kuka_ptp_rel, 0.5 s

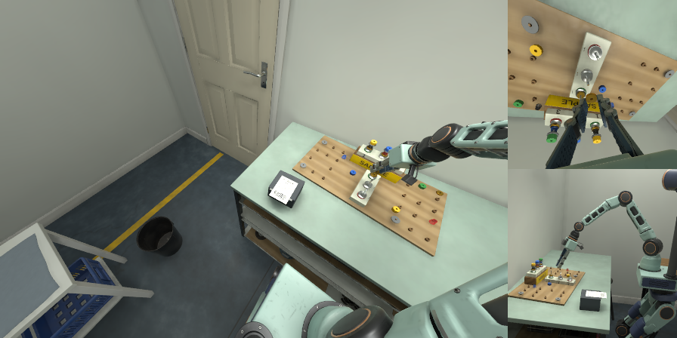R joints 26 34 31 103 -9 26 -24, 622 37 140, 37 20 -91, -48 88 0, 24. Torso joints 333. Base. Camera -20 180 673, 50 38 -78, 61 -80 0

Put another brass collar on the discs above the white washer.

PTP_REL {A1 0.88, A2 0.84, A3 -0.35, A4 2.17, A5 -0.29, A6 -2.65, A7 -0.97}
GRIP(17.9)
